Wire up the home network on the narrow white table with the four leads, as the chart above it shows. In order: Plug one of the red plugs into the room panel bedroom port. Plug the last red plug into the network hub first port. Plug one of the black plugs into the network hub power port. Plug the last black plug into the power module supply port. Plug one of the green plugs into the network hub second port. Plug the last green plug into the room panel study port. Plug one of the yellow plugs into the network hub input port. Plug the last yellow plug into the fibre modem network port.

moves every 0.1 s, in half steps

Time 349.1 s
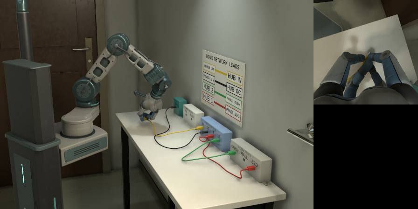C517 R486660731465585540575500566011t500484658i521500658m500514658r512500637e457559697

R502498500500504500500t500500499i502500499m500495499
R502498500502510500500t500499499i505500499m500495500
R506496496502516502500
R510494496502524502500t500502498m500493498
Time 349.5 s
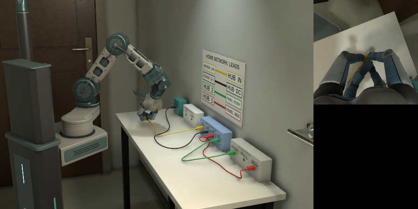C517 R487659731468584544581500559012t500482658i525500657m500513659r512500637e457559696

R512492494502530502500t500504498i499500500m500492497
R510492494504534500500t500506498i497500500m500493496
R512492494504534500500
R512492496504536502500
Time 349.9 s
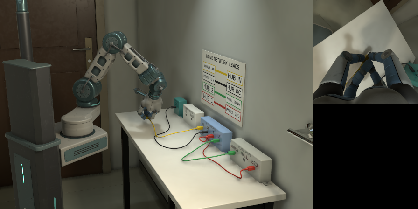C517 R489658730478583551592499540011t500483657i524500657m500513659r512500637e454557693

R512492496502536502500t500502500m500499498
R512492494502536500500t500503500i498500500m500499498
R512492494504534500500t500504500i497500500m500499498
R512492496504534500500t500505499i499500500m500496497
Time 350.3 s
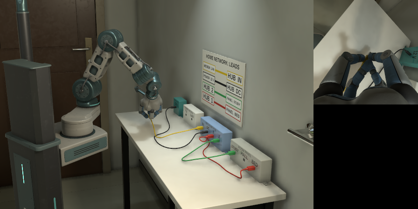C517 R493656729494581558599500511012t500484658i522500658m500515658r512500637e449554691

R514492494504536500500t500505498m500493496
R514494494504536500500m500490496
R518496492504536500500
R520498490504536500500
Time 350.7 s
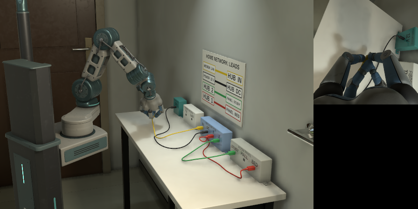C517 R496655728508580560599500487011t500485658i522500658m500514658r512500637e445552691

R522498488502536498500
R524500486502536498500
R524500488504536498500
R524500488504536498500
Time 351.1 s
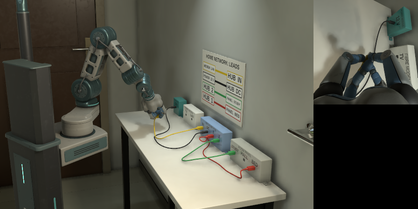C517 R502654725527578556590500457011t500484658i522500658m500514658r512500637e441551691

R522500488502536498500
R524500488502536498500t500500499m500496499
R524498490504536498500t500500498i501500500m500494498
R524498490504538498500t500500497m500492497e478500510
